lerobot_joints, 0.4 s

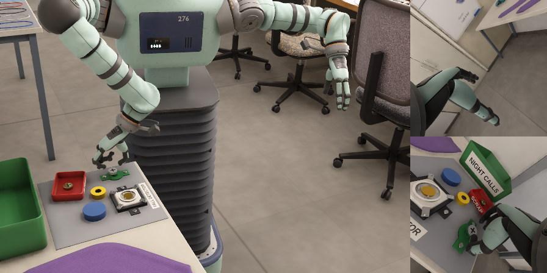R joints 112 38 -127 120 -127 90 -29, 397 -199 27, -1 0 -100, 26 -97 0, 19, tips 14 18 91, 14 62 91, 5 37 62. L joints -16 78 35 131 96 -85 56, 381 411 180, 0 0 -100, -100 0 0, 81, tips 13 10 103, 18 -89 104, 3 -89 105. Torso joints 222. Base. Camera 1423 -189 718, -84 20 -51, 21 98 4
{"right_j1.pos": 112.4, "right_j2.pos": 38.5, "right_j3.pos": -127.4, "right_j4.pos": 120.3, "right_j5.pos": -127.3, "right_j6.pos": 90.2, "right_j7.pos": -29.2, "right_grip.pos": 24, "right_thumb_x.pos": 14.0, "right_thumb_y.pos": 17.5, "right_thumb_z.pos": 90.5, "right_index_x.pos": 13.9, "right_index_y.pos": 61.6, "right_index_z.pos": 91.2, "right_middle_x.pos": 5.5, "right_middle_y.pos": 36.9, "right_middle_z.pos": 61.9, "left_j1.pos": -16.1, "left_j2.pos": 78.0, "left_j3.pos": 34.6, "left_j4.pos": 130.9, "left_j5.pos": 95.5, "left_j6.pos": -85.4, "left_j7.pos": 56.0, "left_grip.pos": 100, "left_thumb_x.pos": 12.7, "left_thumb_y.pos": 10.3, "left_thumb_z.pos": 103.3, "left_index_x.pos": 17.8, "left_index_y.pos": -89.0, "left_index_z.pos": 104.3, "left_middle_x.pos": 3.5, "left_middle_y.pos": -89.5, "left_middle_z.pos": 105.3, "t1.pos": 222.2, "forward.pos": 0.0, "left.pos": 0.0, "turn_left.pos": 0.0}

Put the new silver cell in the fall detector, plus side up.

{"right_j1.pos": 110.0, "right_j2.pos": 37.2, "right_j3.pos": -128.1, "right_j4.pos": 118.6, "right_j5.pos": -128.8, "right_j6.pos": 89.4, "right_j7.pos": -27.9, "right_grip.pos": 24, "right_thumb_x.pos": 14.0, "right_thumb_y.pos": 17.4, "right_thumb_z.pos": 90.5, "right_index_x.pos": 13.9, "right_index_y.pos": 61.7, "right_index_z.pos": 91.2, "right_middle_x.pos": 5.5, "right_middle_y.pos": 36.7, "right_middle_z.pos": 61.5, "left_j1.pos": -16.2, "left_j2.pos": 78.0, "left_j3.pos": 34.7, "left_j4.pos": 130.9, "left_j5.pos": 95.5, "left_j6.pos": -85.4, "left_j7.pos": 56.0, "left_grip.pos": 100, "left_thumb_x.pos": 12.7, "left_thumb_y.pos": 10.3, "left_thumb_z.pos": 103.3, "left_index_x.pos": 17.8, "left_index_y.pos": -89.0, "left_index_z.pos": 104.3, "left_middle_x.pos": 3.5, "left_middle_y.pos": -89.5, "left_middle_z.pos": 105.3, "t1.pos": 222.2, "forward.pos": 0.0, "left.pos": 0.0, "turn_left.pos": 0.0}
